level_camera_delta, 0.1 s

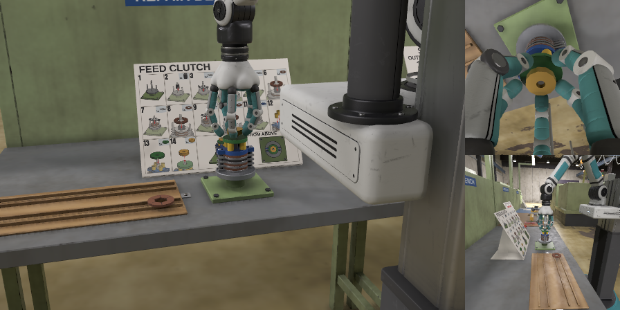R 4 259 1017, 0 100 0, 46 0 -89, 39, tips 0 -31 149, 31 -11 151, 14 20 147, -17 22 148, -32 -12 151. Base. Camera 406, 0 30 95, 100 1 0

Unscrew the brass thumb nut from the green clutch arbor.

R499500501500501500615t500448500i575476483m539552500r465551499l421475480
